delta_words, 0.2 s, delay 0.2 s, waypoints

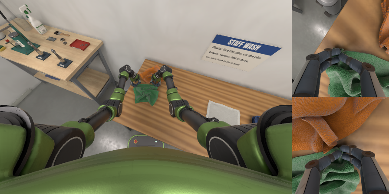R 97 826 555, 2 100 -1, 97 -2 -23, 0, tips 0 -6 138, 12 9 142, -12 9 143. L -101 827 555, -3 100 0, 98 3 19, 0, tips 0 4 138, 12 -8 142, -12 -8 142. Base. Head 0 63. Camera 1663, 0 89 45, 100 0 0

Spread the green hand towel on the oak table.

R left 6 tipaway 0t500499504i500499502m500498501 L right 4 tipaway 0t500502504i500500502m500500502 B500501500 E498501
